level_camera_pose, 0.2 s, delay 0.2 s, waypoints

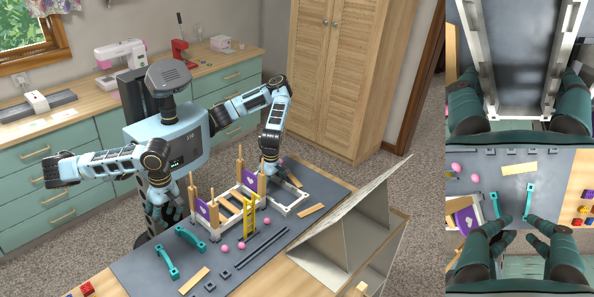R -191 722 710, -1 100 0, -76 -1 -65, 20, tips 19 -18 131, 19 18 131, -19 18 131, -19 -18 131. L 145 894 1031, 0 100 1, -75 0 -66, 112, tips 19 72 128, 19 -70 129, -19 -70 129, -19 72 128. Base. Camera 923, -2 57 82, 100 4 0
R452681428499600500424499435020t500500500i500500500m500500500r500500500 L536724508500600501425500434112t500500500i500500500m500500500r500500500 B500500500

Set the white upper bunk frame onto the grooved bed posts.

R452681427499600500424499435020i500501500r500499500 L536710508499600500425500434108t500474506i500538507m500538507r500460507 B501500500
